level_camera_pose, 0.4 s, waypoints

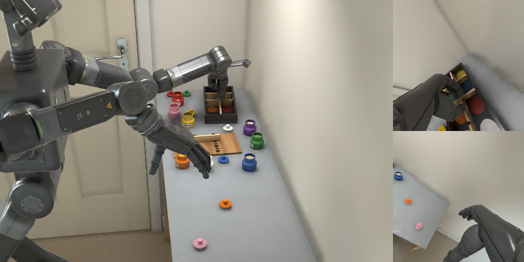R -46 692 939, 0 100 0, 100 0 7, 96, tips 15 -12 123, 21 106 124, 4 106 125, -13 107 122, -28 104 102. L 94 967 1796, 0 100 -9, 1 -9 -100, 19, tips 15 -31 125, 24 -66 125, 6 -64 126, -10 -40 66, -21 -39 60. Base. Camera 1030, 0 53 85, 100 1 0
R489673485500600500600500507096t500500500i500500500m500500500r500500500l500500500 L523742699500600491501491400019t500500500i500500500m500500500r500500500l500500500 B500500500

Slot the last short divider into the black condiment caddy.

L523737696499600492484492402012t500496499i500504500m501504500r499500500
